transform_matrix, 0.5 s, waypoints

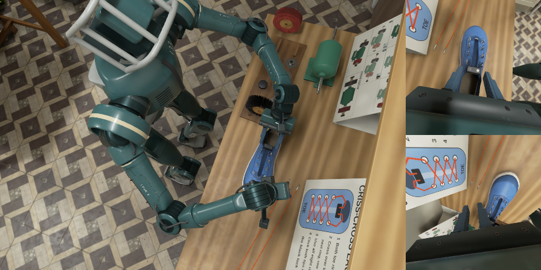R 550 -211 214, 30 35 -89, -86 -32 -41, 20. L 485 -42 130, -4 -55 -83, -100 8 -1, 48. Base. Camera 471 -415 1252, -19 28 -94, 94 32 -10
right matrix: 0.426 -0.855 0.296 0.550 -0.881 -0.318 0.350 -0.211 -0.205 -0.409 -0.889 0.214; gripper: 0.020
left matrix: -0.070 -0.997 -0.040 0.485 -0.828 0.080 -0.554 -0.042 0.556 -0.006 -0.831 0.130; gripper: 0.048
base: 0.000 0.000 0.000

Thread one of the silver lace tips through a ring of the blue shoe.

left matrix: -0.069 -0.997 -0.039 0.484 -0.828 0.079 -0.554 -0.046 0.556 -0.006 -0.831 0.122; gripper: 0.008
